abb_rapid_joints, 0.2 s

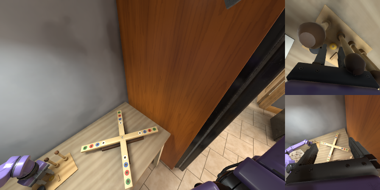R joints -20 124 -84 81 75 130 -22, 344 -275 1607, 67 42 -61, 43 -89 -15, 94. L joints 98 78 49 97 69 66 59, 424 460 849, 0 0 -100, 85 -53 0, 36. Torso joints 837. Base. Camera 132 -26 1564, 74 -24 -63, -31 -95 0
T_ROB_R: MoveAbsJ [-19.7,123.5,-84.3,80.6,75.1,130.1,-22.4], vmax, fine, tool0;
T_ROB_R: g_MoveTo 94.0;
T_ROB_L: MoveAbsJ [97.8,78.4,48.7,97.4,69.2,66.0,59.2], vmax, fine, tool0;
T_ROB_L: g_MoveTo 35.5;
Set_torso [837.0];
Set_base [0.0,0.0,0.0];

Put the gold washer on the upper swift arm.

T_ROB_L: MoveAbsJ [94.8,76.0,48.2,95.1,71.2,61.7,60.7], vmax, fine, tool0;
